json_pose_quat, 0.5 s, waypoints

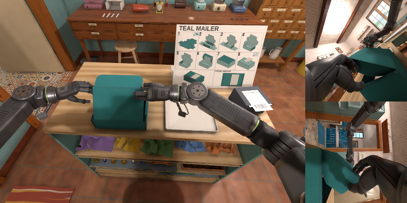R 504 43 971, 54 69 -48, -48 73 49, 34, tips 13 16 104, 20 62 106, 5 63 105, -8 34 56, -18 33 50. L 520 253 938, 25 -64 -73, -27 68 -68, 35, tips 13 -16 104, 18 -64 106, 3 -63 105, -10 -64 102, -23 -66 92. Base. Head 0 50. Camera 130 1 1379, 64 0 -77, 0 -100 0
{"right": {"position": [0.504, 0.043, 0.971], "rotation": [0.371, -0.130, 0.852, 0.346], "gripper": 0.034, "thumb": [0.013, 0.016, 0.104], "index": [0.020, 0.062, 0.106], "middle": [0.005, 0.063, 0.105], "ring": [-0.008, 0.034, 0.056], "little": [-0.018, 0.033, 0.050]}, "left": {"position": [0.520, 0.253, 0.938], "rotation": [0.067, -0.172, 0.914, -0.360], "gripper": 0.035, "thumb": [0.013, -0.016, 0.104], "index": [0.018, -0.064, 0.106], "middle": [0.003, -0.063, 0.105], "ring": [-0.010, -0.064, 0.102], "little": [-0.023, -0.066, 0.092]}, "base": [0.000, 0.000, 0.000], "head": [-0.001, 0.872]}

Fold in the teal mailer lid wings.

{"right": {"position": [0.518, 0.043, 0.955], "rotation": [0.290, -0.095, 0.881, 0.361], "gripper": 0.014, "thumb": [0.014, 0.024, 0.104], "index": [0.020, 0.057, 0.105], "middle": [0.005, 0.059, 0.104], "ring": [-0.008, 0.034, 0.054], "little": [-0.018, 0.033, 0.049]}, "left": {"position": [0.526, 0.267, 0.932], "rotation": [0.067, -0.172, 0.915, -0.360], "thumb": [0.012, -0.015, 0.104], "index": [0.017, -0.064, 0.106], "middle": [0.003, -0.063, 0.106], "ring": [-0.010, -0.063, 0.102]}}
